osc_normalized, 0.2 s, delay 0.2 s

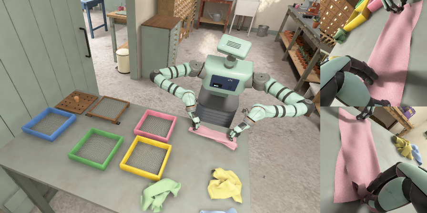R 530 -121 13, 1 2 -100, 75 66 2, 1, tips 13 34 103, 17 47 105, 3 47 104. L 536 121 26, 2 -1 -100, -74 67 -2, 40, tips 12 -13 104, 18 -66 105, 3 -65 105. Base. Camera 1404 -91 858, -74 -22 -63, -32 94 4

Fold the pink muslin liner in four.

[0.000, 0.000, 0.000, 0.000, 0.000, 0.000, 1.00, 0.000, 0.000, 0.000, 0.000, 0.000, 0.000, 0.000, 0.000, 0.000, -0.011, -0.022, -0.030, 0.005, 0.008, -0.033, -0.01, 0.000, 0.000, 0.000, 0.000, 0.000, 0.000, 0.000, 0.000, 0.000, 0.000, 0.000, 0.000]
